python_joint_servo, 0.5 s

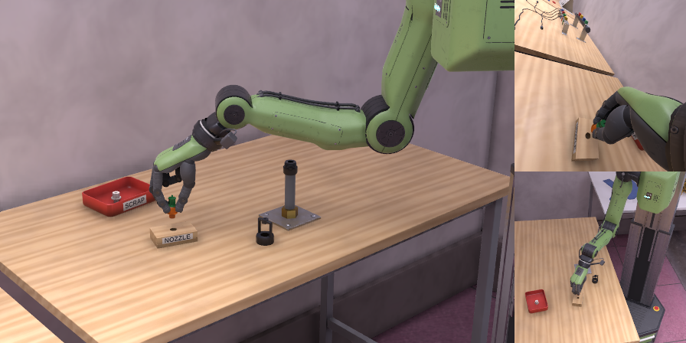R joints 11 4 93 -64 6, 561 -192 873, 5 0 -100, 99 -10 5, 6, tips 15 38 125, 24 59 125, 7 58 126, -10 42 56. Torso joints 807. Base. Camera 510 1298 1528, -7 -93 -37, -100 7 0
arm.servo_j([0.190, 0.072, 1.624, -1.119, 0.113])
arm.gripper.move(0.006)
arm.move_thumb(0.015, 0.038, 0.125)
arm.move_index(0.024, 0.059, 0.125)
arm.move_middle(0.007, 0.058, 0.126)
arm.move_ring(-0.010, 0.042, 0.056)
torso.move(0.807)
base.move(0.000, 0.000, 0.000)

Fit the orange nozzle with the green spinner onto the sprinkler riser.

arm.servo_j([0.245, 0.082, 1.815, -1.366, 0.120])
arm.gripper.move(0.000)
arm.move_thumb(0.015, 0.050, 0.121)
arm.move_index(0.023, 0.055, 0.124)
arm.move_middle(0.006, 0.052, 0.123)
arm.move_ring(-0.010, 0.042, 0.057)
